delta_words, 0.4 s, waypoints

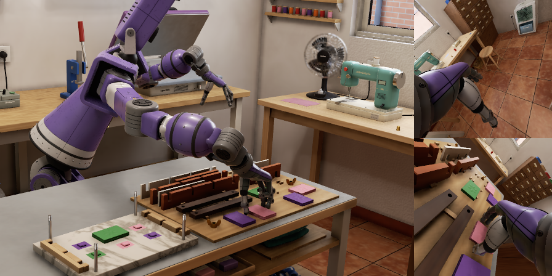R 167 629 1557, 12 98 -13, 74 0 67, 63, tips 15 8 125, 24 85 125, 6 86 125, -10 40 66. L 62 533 2453, 0 100 0, -100 0 -5, 96, tips 15 12 123, 21 -106 124, 4 -106 125, -13 -107 122. Base. Camera 654, 1 27 96, 100 -4 0

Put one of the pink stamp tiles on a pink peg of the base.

R down 3 near 1 tipaway 1 ccw 1 tipright 1 close 9t500504500i500495500m500495500r500500501 L right 1 near 1 tipaway 0 B499500500
